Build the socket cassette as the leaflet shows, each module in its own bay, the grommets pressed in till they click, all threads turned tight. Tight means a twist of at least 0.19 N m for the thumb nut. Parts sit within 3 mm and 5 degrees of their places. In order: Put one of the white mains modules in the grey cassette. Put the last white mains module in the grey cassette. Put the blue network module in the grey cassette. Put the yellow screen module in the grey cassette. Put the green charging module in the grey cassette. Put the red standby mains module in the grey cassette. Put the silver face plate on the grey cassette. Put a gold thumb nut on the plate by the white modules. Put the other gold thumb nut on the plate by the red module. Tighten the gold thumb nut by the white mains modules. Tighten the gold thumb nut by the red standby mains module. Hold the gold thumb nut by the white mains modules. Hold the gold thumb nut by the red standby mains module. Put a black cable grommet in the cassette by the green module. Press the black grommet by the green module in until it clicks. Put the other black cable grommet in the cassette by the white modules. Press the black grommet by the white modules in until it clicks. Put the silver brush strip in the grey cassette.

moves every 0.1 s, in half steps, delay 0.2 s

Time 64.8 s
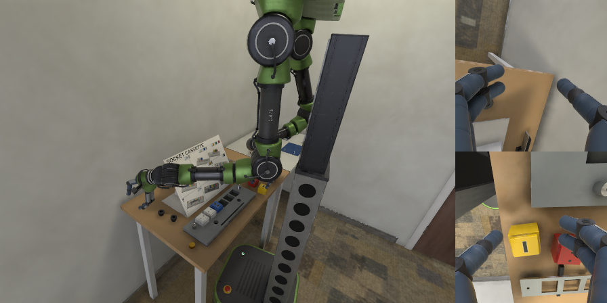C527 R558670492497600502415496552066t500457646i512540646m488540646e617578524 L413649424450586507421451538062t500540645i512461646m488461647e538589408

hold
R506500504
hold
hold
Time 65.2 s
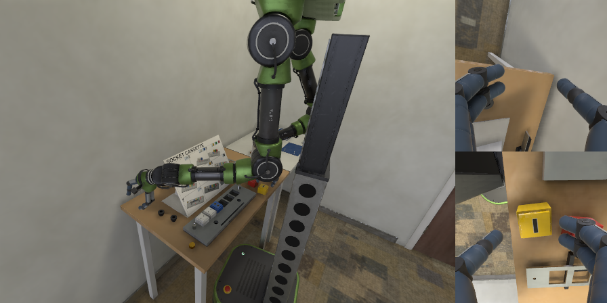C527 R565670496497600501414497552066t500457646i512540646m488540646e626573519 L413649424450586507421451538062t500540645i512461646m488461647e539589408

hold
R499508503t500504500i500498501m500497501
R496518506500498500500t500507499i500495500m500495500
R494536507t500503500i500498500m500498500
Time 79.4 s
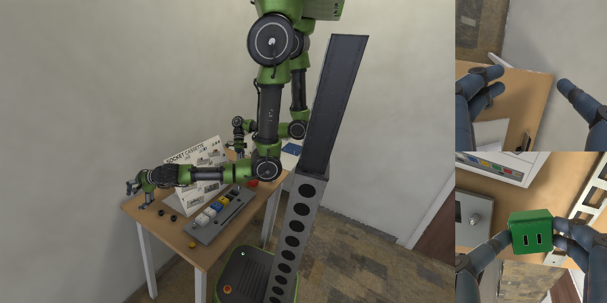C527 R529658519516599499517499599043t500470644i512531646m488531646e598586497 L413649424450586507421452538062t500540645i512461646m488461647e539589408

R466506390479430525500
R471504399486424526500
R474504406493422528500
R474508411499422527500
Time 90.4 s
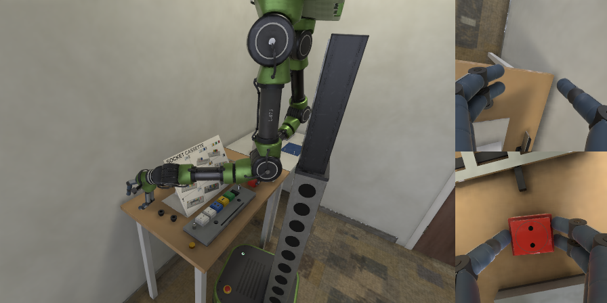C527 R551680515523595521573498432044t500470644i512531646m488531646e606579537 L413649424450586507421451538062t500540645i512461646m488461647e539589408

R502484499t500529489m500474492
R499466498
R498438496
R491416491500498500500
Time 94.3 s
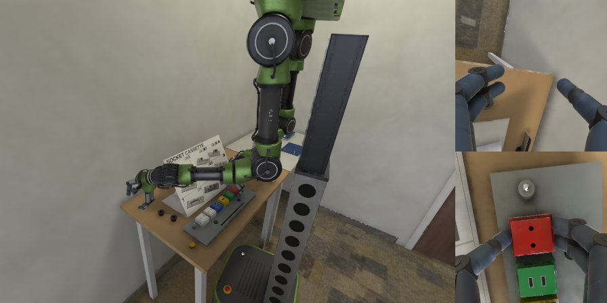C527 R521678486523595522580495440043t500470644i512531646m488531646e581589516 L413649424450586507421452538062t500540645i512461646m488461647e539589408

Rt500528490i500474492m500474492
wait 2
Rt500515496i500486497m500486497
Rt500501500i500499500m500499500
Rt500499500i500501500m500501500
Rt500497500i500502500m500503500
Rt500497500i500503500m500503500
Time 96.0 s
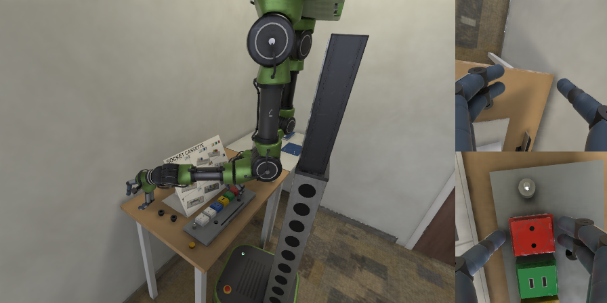C527 R521679486523595522580495440061t500461645i512539646m488539646e581589516 L413649424450586507421452538062t500540645i512461646m488461647e539589408

R512424525499516503500t500491500i500508500m500508500
R522434547498532505500t500489500i500510500m500510500
R531458576497548508500
R540484600494564511500
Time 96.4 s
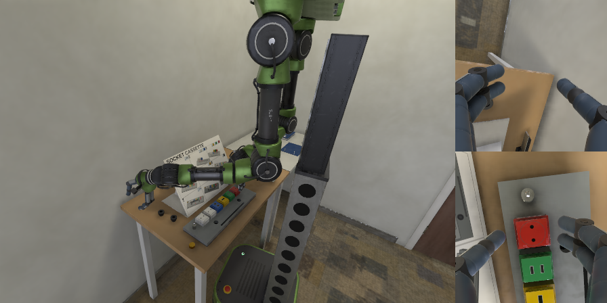C527 R521669487522595521578495438064t500459645i512540646m488540646e584589519 L413649424450586507421452538062t500540645i512461646m488461647e539589408

R547502615495574513500
R550510622494578516500
R551512624497580517500
R551514624499580516500
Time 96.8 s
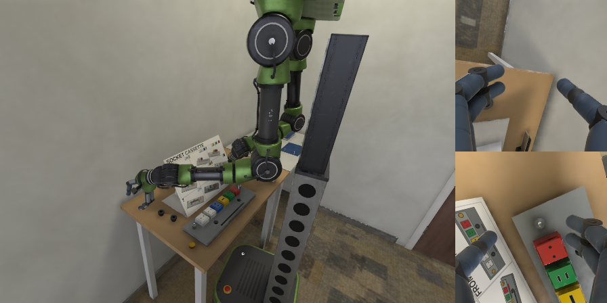C527 R527664502522597510553496415081t500450645i512548646m488548646e596586522 L413649424450586507421452538062t500540645i512461646m488461647e539589408

R552514621503580516500
R552514621505580515500
R551514620508580516500
R550514622509580515500
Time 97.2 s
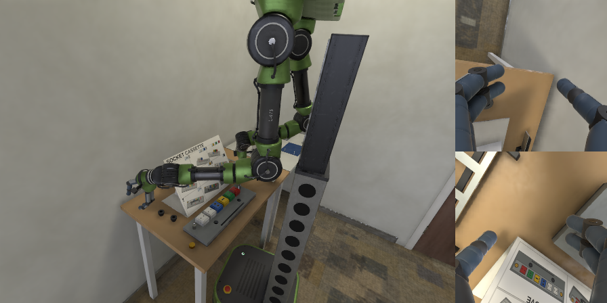C527 R535667523515599498509497400081t500450645i512549646m488549646e610582512 L413649424450586507421451538062t500540645i512461646m488461647e539589408

R546520613509574514500
R540528600508564512500
R531534576507548510500
R521534550505532506500
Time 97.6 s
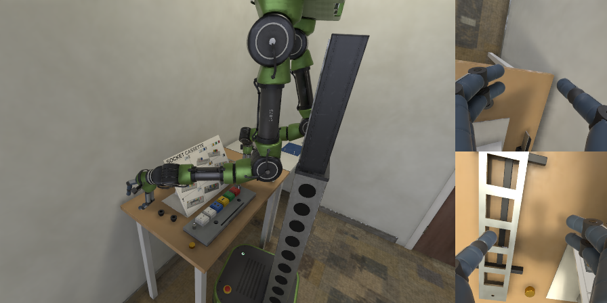C527 R544669543504600496463498407082t500450645i512549646m488549646e607582493 L413649424450586507421451538062t500540645i512461646m488461647e539589408

R512528525
hold
R504506503502502499500
hold
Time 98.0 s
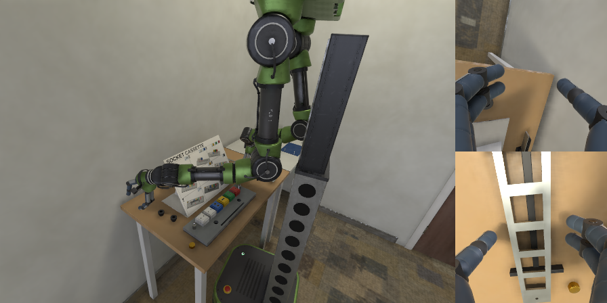C527 R548675553499600498443498418081t500450645i512549646m488549646e598584488 L413649424450586507421452538062t500540645i512461646m488461647e539589408

hold
R496508502
R495516503
R494530505
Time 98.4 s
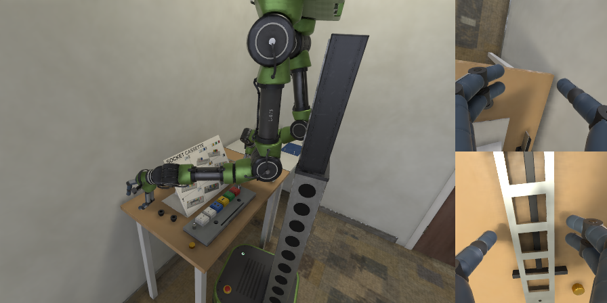C527 R548676553499600499442499418081t500450645i512549646m488549646e598584488 L413649424450586507421451538062t500540645i512461646m488461647e539589408

R495540504
R497538504
R498530501t500505500i500495500m500495500
Rt500513500i500488500m500487500
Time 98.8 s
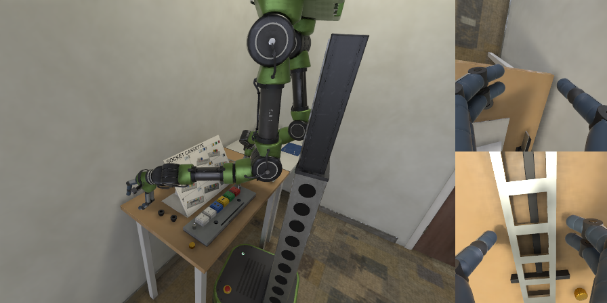C527 R547680554500600499442499418081t500450645i512549646m488549646e595585490 L413649424450586507421451538062t500540645i512461646m488461647e539589408

Ri500488500
Rt500503500i500498500m500498500
R502500499t500504500i500497500m500497500
Rt500506500i500496500m500496500
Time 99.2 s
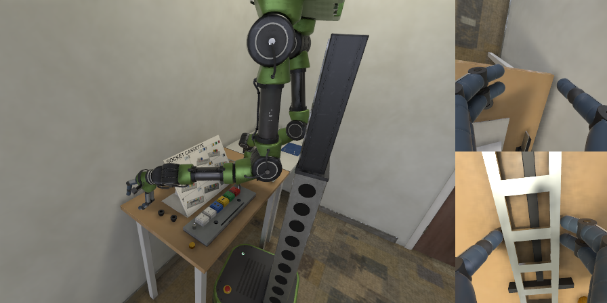C527 R546684554500600499442499418064t500459645i512540646m488540646e594586492 L413649424450586507421452538062t500540645i512461646m488461647e539589408

R502498499
R501486497t500507499i500494499m500494499
R499470494501502502500t500507499
R492452477503508501500
R485442454505520502500m500494500
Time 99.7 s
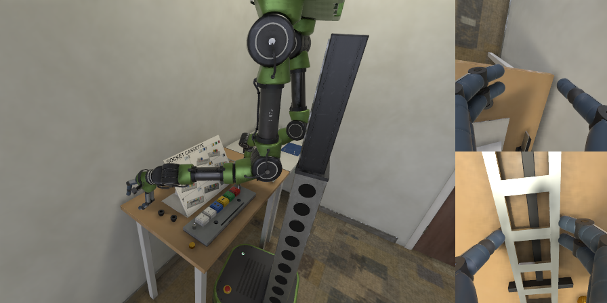C527 R546683554500600499442499418062t500460645i512539646m488539646e594586491 L413649424450586507421452538062t500540645i512461646m488461647e539589408

R478446420506534504500
R478458396506548508500
R486470374503560512500
R493478366500568513500
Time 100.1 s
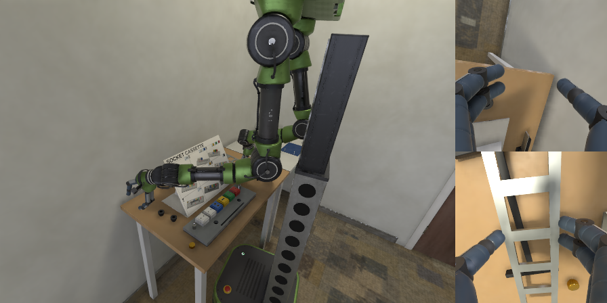C527 R543673543497600503429500429062t500460645i512539646m488539647e604584495 L413649424450586507421451538062t500540645i512461646m488461647e539589408

R498480364493574514500
R497482365489576514500
R487482367484578514500
R474484369484578512500
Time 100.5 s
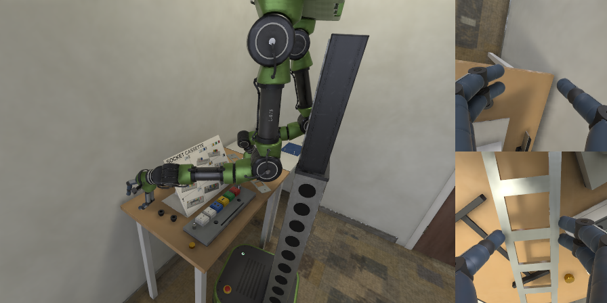C527 R541670523491599506409494458062t500460645i512539646m488539647e610582505 L413649424450586507421451538062t500540645i512461646m488461647e539589408

R454484373480576509500
R441484378480572505500
R424484385480566500500
R416486391483560497500
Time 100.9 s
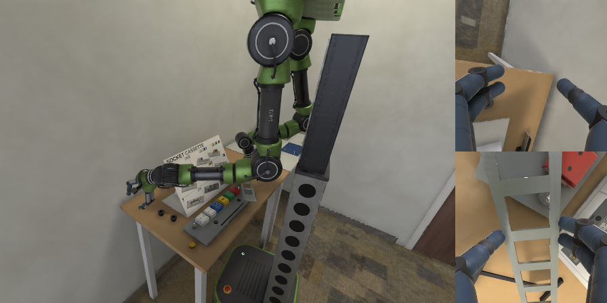C527 R534667499485599503401485508062t500460645i512539646m488539647e606584516 L413649424450586507421451538062t500540645i512461646m488461647e539589408

R407488395486552493500
R404492397489546492500
R404494397492540488500
R407498395494536487500
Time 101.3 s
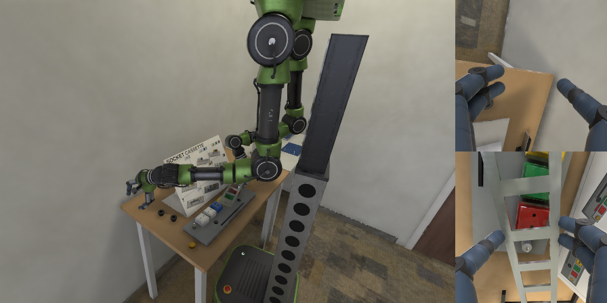C527 R521666483488599500408489537062t500460645i512539646m488539647e594587516 L413649424450586507421452538062t500540645i512461646m488461647e539589408

R419504401498528486500
R432512410500522487500
R455524433502514490500
R473530455
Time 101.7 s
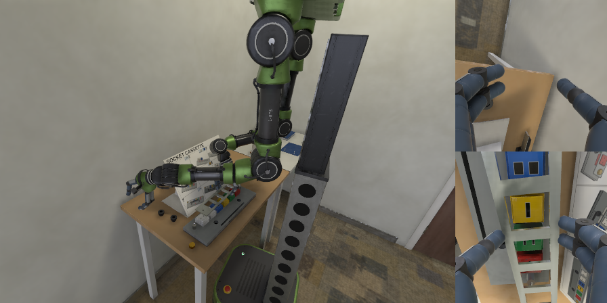C527 R506666466495600500416496555062t500460645i512539646m488539647e574590509 L413649424450587507421452538062t500540645i512461646m488461647e539589408

R490530478499504498500
R498524492
hold
hold
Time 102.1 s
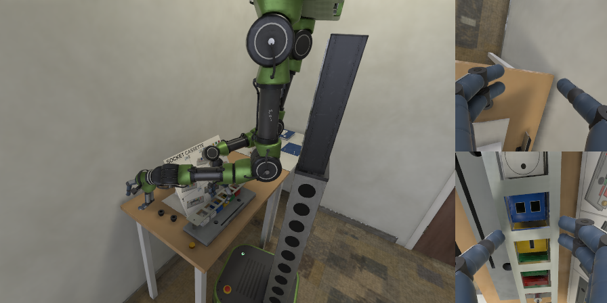C527 R501671458499600501419499559062t500460645i512539646m488539647e562589504 L413649424450587507421452538062t500540645i512461646m488461647e539589408

hold
hold
R503500501502500499500
R503500501505500497500
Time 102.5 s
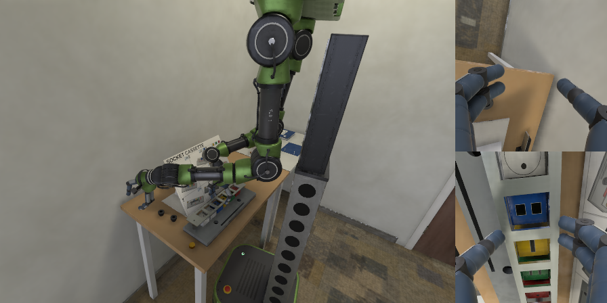C527 R501672458499600501419499559062t500460645i512539646m488539647e562589503 L413649424450586507421452538062t500540645i512461646m488461647e539589408

R503500501
R502500499504500498500
R503502501
R503502501
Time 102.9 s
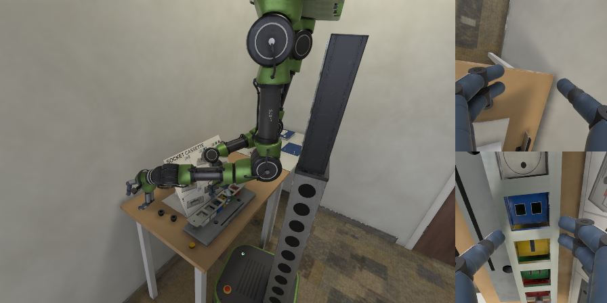C527 R501673458501600503419499559062t500460645i512539646m488539647e560589503 L413649424450586507421452538062t500540645i512461646m488461647e539589408

R503504501
R503504501
R502506499
R503506501
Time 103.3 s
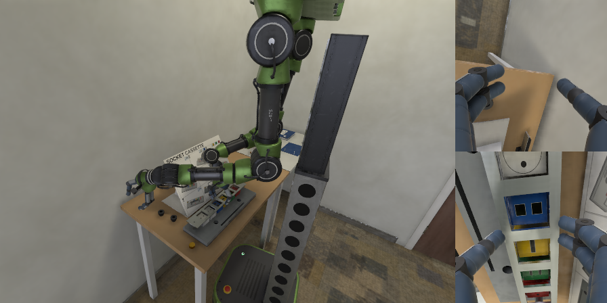C527 R502674458501600503419499559062t500460645i512539646m488539647e560589503 L413649424450586507421452538062t500540645i512461646m488461647e539589408

R503506501
R503506501
R503506501
R502506499
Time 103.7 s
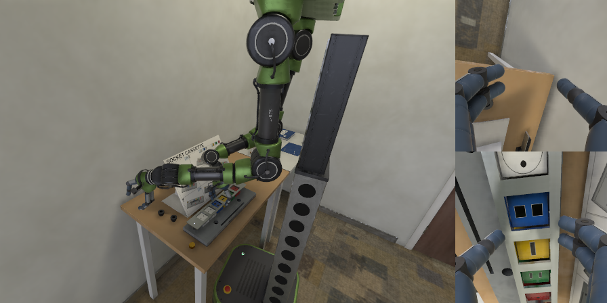C527 R502675458501600503419499559062t500460645i512539646m488539647e560589502 L413649424450586507421452538062t500540645i512461646m488461647e539589408

R503506501
R503506501
R503506501
hold
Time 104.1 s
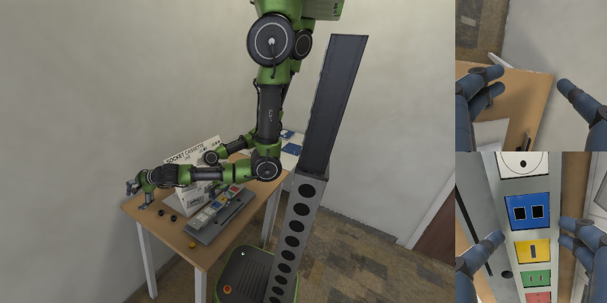C527 R502676458501600503419499559062t500460645i512539646m488539647e559588502 L413649424450586507421452538062t500540645i512461646m488461647e539589408

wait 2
Rt500503500i500497500m500497500
Rt500499500i500499500m500499500
Rt500498500i500502500m500502500
Rt500497500i500503500m500503500
Rt500497500i500504500m500504500
Rt500494500i500506500m500506500
hold
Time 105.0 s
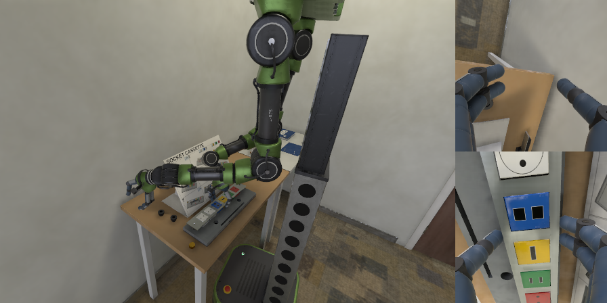C527 R502677458501600503419499559065t500458645i512541646m488541647e559588502 L413649424450586507421452538062t500540645i512461646m488461647e539589408

hold
hold
hold
R500492500 L504500498496502500500t500492500i500508500m500508500
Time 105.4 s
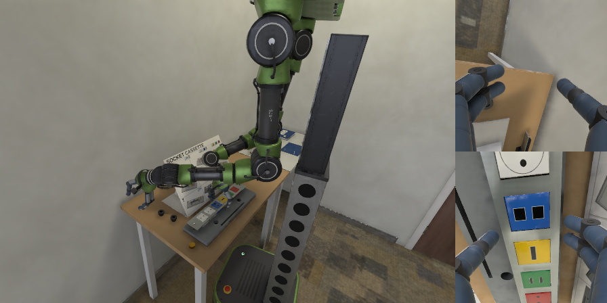C527 R502677458501600503419499559076t500452645i512546646m488546647e559588502 L413649424450586507421452538062t500540645i512461646m488461647e539589408

R501478502 L506504495487508500500t500497500i500502500m500503500
R500454509498506501500 L512512488472518497500t500486498i500510499m500510498
R499430521497516504500 L519520478456528496500t500495500i500505500m500505500
R495412537494530507500 L523526469443538496500m500505500
R491402557493544512500 L526528466436546495500m500500501
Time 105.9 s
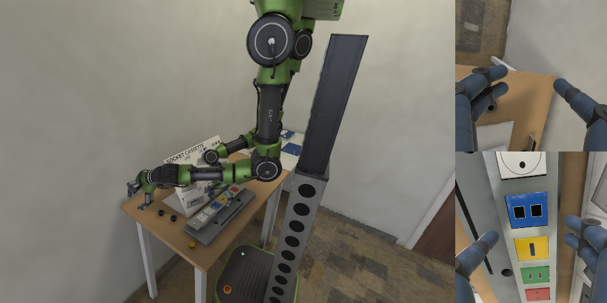C527 R501674459500600503420499559077t500452645i512546646m488546647e560589503 L414650423451587503423455544052t500534645i512465646m488466647e539589408

R486400575492554517500 L526526466433550494500t500488497i500509498m500509498
R483398583491558519500 L523524465433552494500t500498500i500503500m500502500
R481400586494558520500 L522522468434554491500t500492499i500507499m500507499
R478400585498554519500 L522520468436556490500t500505502i500498501m500498501
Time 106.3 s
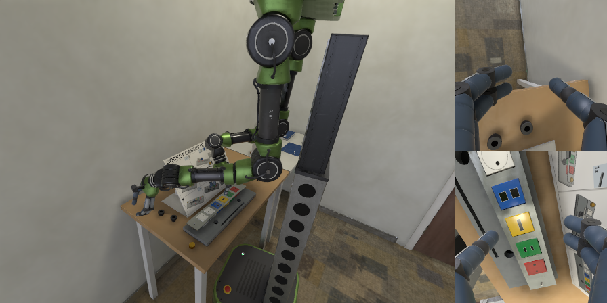C527 R499656469493600499438497578077t500452645i512546646m488546647e575590510 L418656416451585482439482577035t500525644i512473646m488473646e539589408

R475400584500552518500 L521518470438560489500
R474400583501548517500 L520518473440562490500
R471402584503544516500 L520518477442562489500
R470406587505540515500 L522518481443564487500
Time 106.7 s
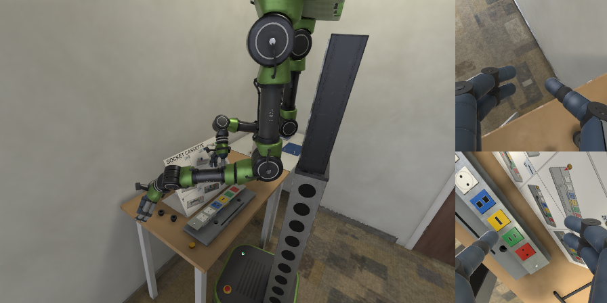C527 R495641481484599500463494593077t500452645i512546646m488546647e583589511 L421659411448579469465513593036t500527645i512474646m488474646e539589408

R465412591507536515500 L526518484447564485500
R462418595509532514500 L526518486448566482500
R460426598509530514500 L530520488451568481500
R457434602509526514500 L533522489454570477500
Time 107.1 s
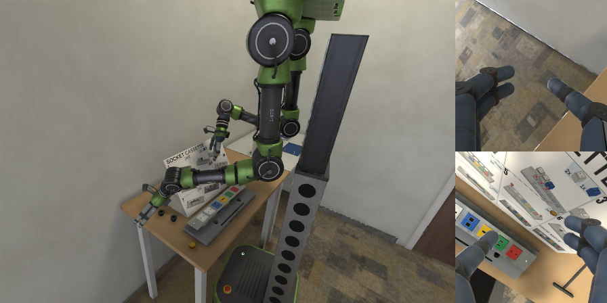C527 R490625496475597506487490599077t500452645i512546646m488546647e585589509 L424662408440571464502546589039t500529646i512473646m488473647e540589408

R456448609508522512500 L536524492458570476500
R454464614508518512500 L541524494461570472500
R456484618508512512500 L548526495462572471500
R456502620507508515500 L553528495465572468500
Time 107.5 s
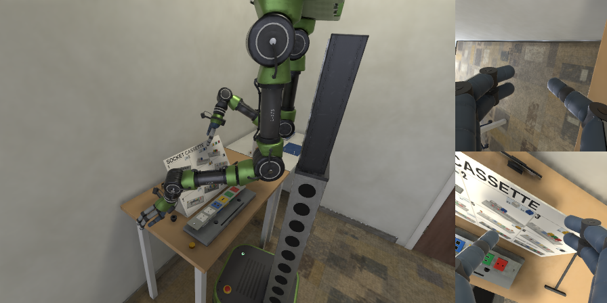C527 R481612517469594516506485599077t500452645i512546646m488546647e576590508 L430666406434570472546566559039t500529646i512473646m488473647e541589408

R462522617507504515500 L561528494470572463500
R467540615506500513500 L567528493472570460500
R471556608506496513500 L575526491475570456500
R478566599505494511500 L581524489479568455500
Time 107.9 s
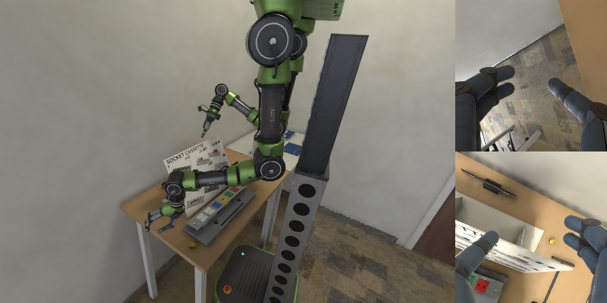C527 R473613537463591520511483598077t500452645i512546646m488546647e570590511 L439671405439578485576563519039t500529646i512473646m488473647e541589409

R483562581505492511500 L589520487483568450500
R489552558503494507500 L594516485486566447500
R495534536503496505500 L601510484489562443500
L602504481494558443500
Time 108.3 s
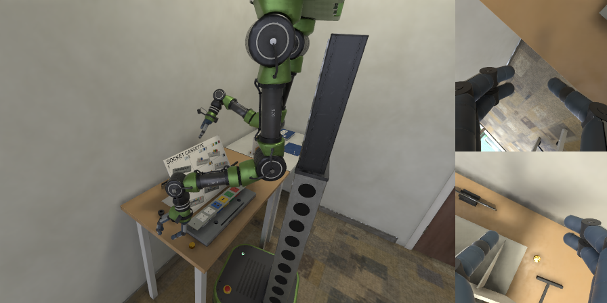C527 R470622552457588521509482598077t500452645i512546646m488546647e566589513 L451675404455589495588544483039t500529646i512473646m488473647e542589409

L592500484496548449500
L571498487498536459500
L547496491498522472500
hold
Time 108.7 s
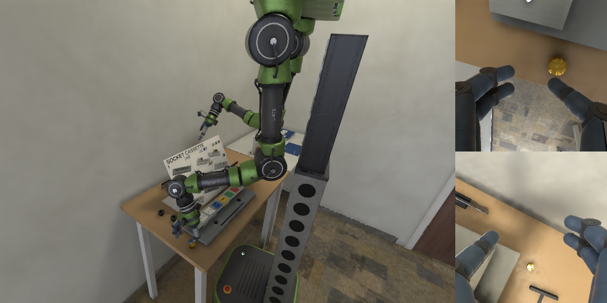C527 R469627557455587520508481598077t500452645i512546646m488546647e565589514 L469677401485599502585513450039t500529646i512472646m488473647e543588409

L510498498499504494500
hold
hold
hold
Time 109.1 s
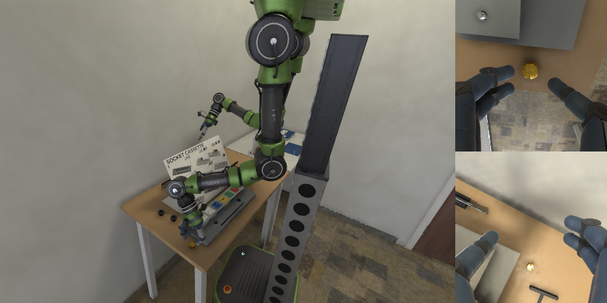C527 R469627557455587521508481598077t500452645i512546646m488546647e566589514 L475676400498600502581503442039t500529646i512472646m488473647e542589409

L500508500
L500518500
L500532500501500502500
L502542499
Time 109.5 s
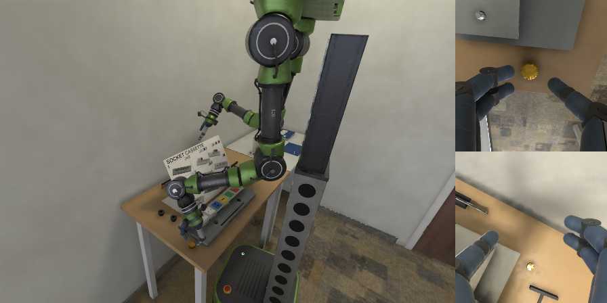C527 R469627557455587521508481598077t500452645i512546646m488546647e566589514 L475678400498600502581502442039t500529646i512472646m488473647e541589409

L503540501
L503532501t500496500i500504500m500504500
L500518500t500488500i500511500m500512500
L502508499t500488500i500511500
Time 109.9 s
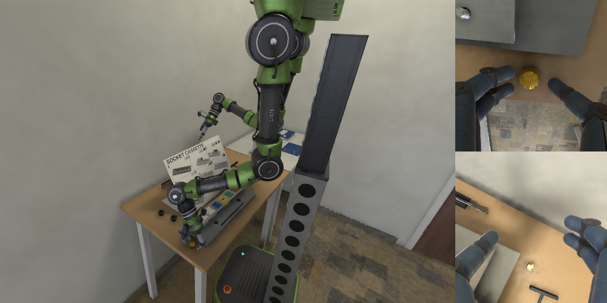C527 R469627557455587521508481598077t500452645i512546646m488546647e566589514 L475684400498600502581503442039t500529646i512473646m488473647e539589409

Lt500489500i500512500m500511500
Lt500496498i500503499m500503499
Lt500491496i500506498m500506497
Lt500486493i500509496m500510495
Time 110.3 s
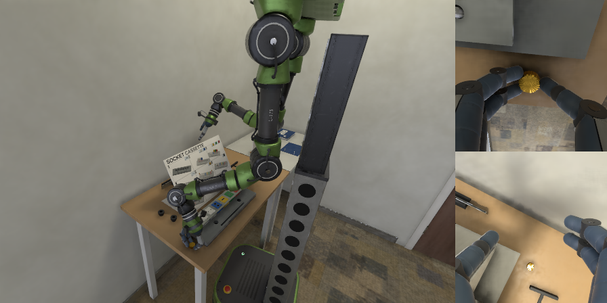C527 R469627557455587521508481598077t500452645i512546646m488546647e566589514 L475685400498600502581503442018t500518646i512483647m488483647e538589409

Lt500485494i500511496m500512496
L502496499m500512496
R503498501 L502484499t500487495i500511496
L502466499
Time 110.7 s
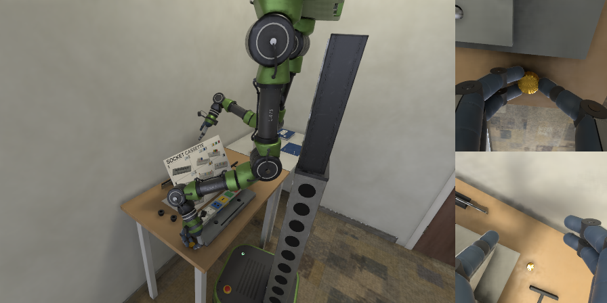C527 R469627557455587521508481598077t500452645i512546646m488546647e566589514 L475685400497600502581503442015t500515644i512483646m488483646e538589409

L501440502500502500500
L503418505500508500500
L502414514501520502500
L501422526503536501500
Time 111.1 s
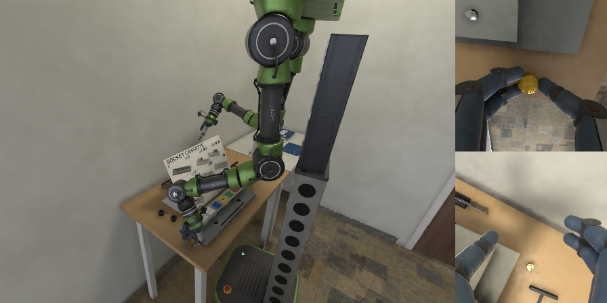C527 R469627557455587521508481598077t500452645i512546646m488546647e565589514 L474679400497600502581503441015t500515644i512483646m488483646e541589409

L500442538503554501500
L499458549504568503500
L499472555504576503500
L498476556503580501500
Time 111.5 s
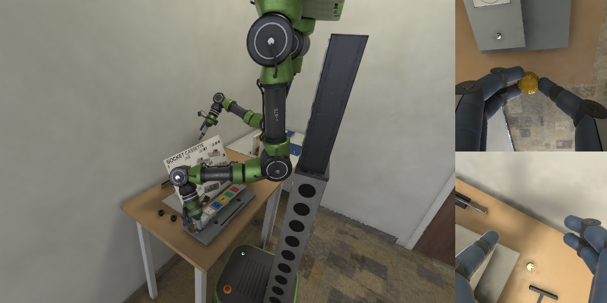C527 R469627557455587521508481598077t500452645i512546646m488546647e565589514 L474666405497600504565504424015t500515644i512483646m488483646e547588407

L499480554503576501500
L499484549501570502500
L500496538501554502500
L499508527500538500500
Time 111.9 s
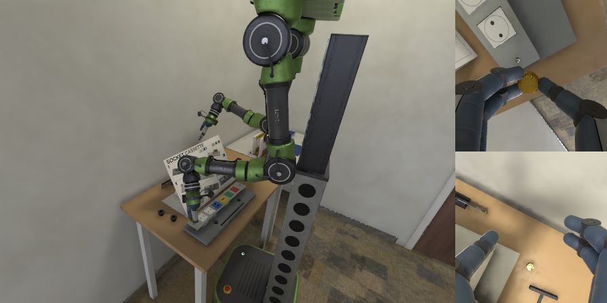C527 R469627557455587521508481598077t500452645i512546646m488546647e565589514 L474663415499600506525506403015t500515644i512483646m488483646e550587401

L502522514502520499500
L501530506
L503534501t500488496m500513495
L502532499501500502500
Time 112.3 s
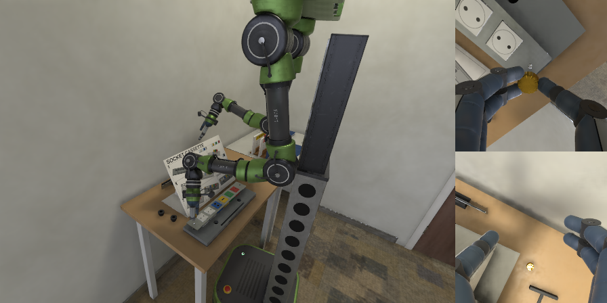C527 R469627557455587521508481598077t500452645i512546646m488546647e565589514 L474664419500600506504506400015t500515644i512483646m488483646e549587399

L502526499
L502518499
hold
hold
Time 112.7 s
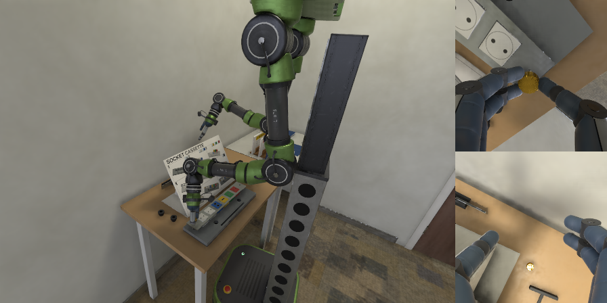C527 R469627557455587521508481598077t500452645i512546646m488546647e565589514 L474670419500600506503506400015t500516644i512484646m488484646e548587399

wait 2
L502500499
hold
L502504499
L503506501499500498500
L503510501
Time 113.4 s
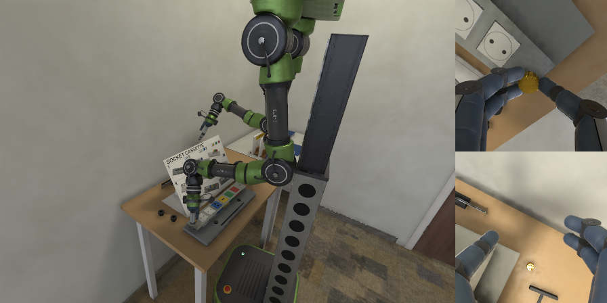C527 R469627557455587521508481598077t500452645i512546646m488546647e565589514 L474671419500600506503506400015t500516645i512484646m488484646e548587399

L503510501
L502512499
L502512499
hold
